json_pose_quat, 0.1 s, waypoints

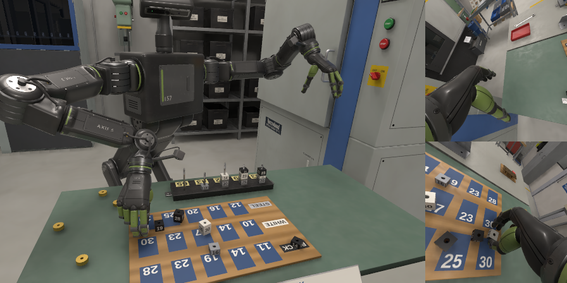R 367 -334 31, 2 0 -100, 70 -71 1, 31, tips 15 24 124, 24 69 125, 6 70 125, -10 41 66, -22 40 59. L 502 329 336, 0 0 -100, -100 0 0, 96, tips 15 12 123, 21 -106 124, 4 -106 125, -13 -107 122, -28 -104 102. Base. Camera 880 -625 480, -65 68 -34, 72 69 3
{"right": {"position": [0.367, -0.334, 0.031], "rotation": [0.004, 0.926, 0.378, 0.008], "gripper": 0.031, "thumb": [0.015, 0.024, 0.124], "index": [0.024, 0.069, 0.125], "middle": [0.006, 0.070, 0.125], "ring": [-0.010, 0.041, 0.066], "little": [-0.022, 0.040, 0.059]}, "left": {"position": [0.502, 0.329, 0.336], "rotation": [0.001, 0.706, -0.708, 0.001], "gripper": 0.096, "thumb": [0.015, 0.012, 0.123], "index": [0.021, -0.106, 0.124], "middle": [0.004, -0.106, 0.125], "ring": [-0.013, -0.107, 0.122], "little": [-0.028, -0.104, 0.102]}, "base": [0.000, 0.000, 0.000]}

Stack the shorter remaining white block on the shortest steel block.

{"right": {"position": [0.367, -0.333, 0.024], "rotation": [0.003, 0.923, 0.384, 0.007], "gripper": 0.024, "thumb": [0.015, 0.027, 0.124], "index": [0.023, 0.066, 0.125], "middle": [0.006, 0.065, 0.125], "ring": [-0.010, 0.040, 0.066], "little": [-0.021, 0.040, 0.059]}, "left": {"position": [0.501, 0.329, 0.336], "rotation": [0.000, 0.707, -0.707, 0.000]}}
